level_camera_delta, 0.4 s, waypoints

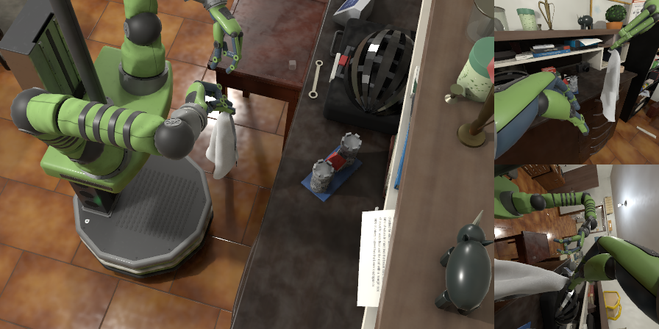R -32 1047 732, 63 68 36, -33 -18 93, 0, tips 16 29 147, 15 44 144, 6 35 75. L -55 1158 938, -13 84 -53, -81 22 54, 20, tips 16 -15 147, 15 -65 144, 6 -35 80. Camera 2548, 1 88 48, 100 -1 0

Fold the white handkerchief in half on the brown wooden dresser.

R500500500t501534495i505469481m501500496 L500500500500500500498t499499500i500500501m500501501
